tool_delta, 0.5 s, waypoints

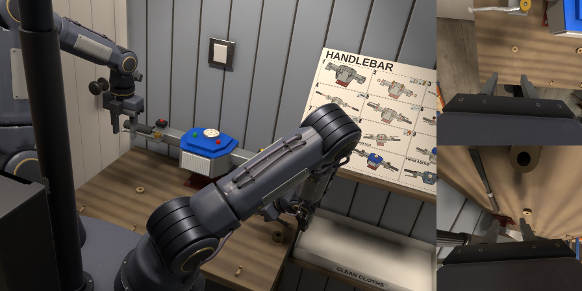R 183 774 998, -43 64 63, -59 33 -74, 44. L -226 610 1091, 1 100 3, 91 0 -41, 50. Base. Camera 850, 4 50 86, 100 -9 0

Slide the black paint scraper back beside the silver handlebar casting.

R535447550524495547500 L500500500 B500500500
